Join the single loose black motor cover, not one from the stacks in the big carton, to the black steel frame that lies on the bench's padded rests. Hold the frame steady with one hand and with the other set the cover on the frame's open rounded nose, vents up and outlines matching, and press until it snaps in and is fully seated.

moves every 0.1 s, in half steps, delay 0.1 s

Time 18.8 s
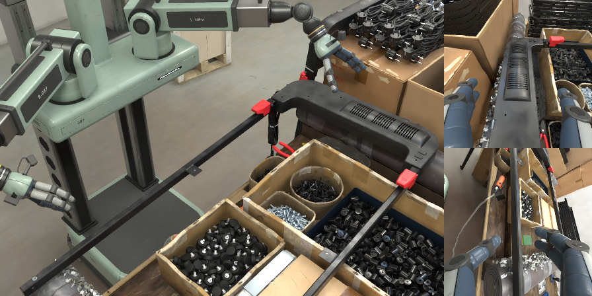C542 R394734460582558496550426454055t500463645i512535646m488535646e352697486 L592721575555566449432501427126t500576646i512426647m488427647e534683611

hold
hold
hold
hold
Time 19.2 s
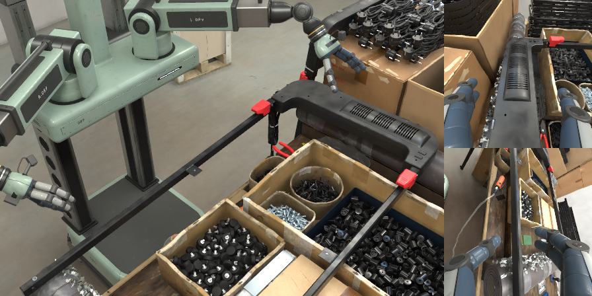C542 R394734460582558496550426454055t500463645i512535646m488535646e352697486 L592721575555566449432501427126t500576646i512426647m488427647e534683611

done
